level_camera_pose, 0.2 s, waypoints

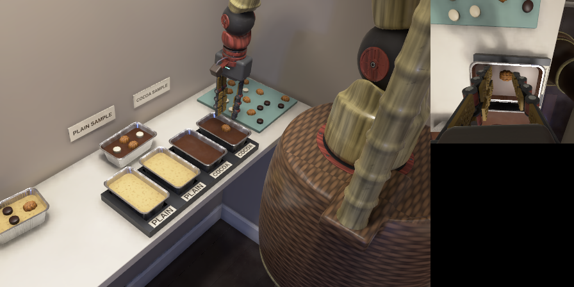R 84 693 990, -1 100 1, 83 1 -56, 34. Base. Camera 796, 4 64 77, 100 -7 0
R521673497499600501583501444034 B500500500

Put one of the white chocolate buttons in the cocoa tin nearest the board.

R523674506500600500595500469034
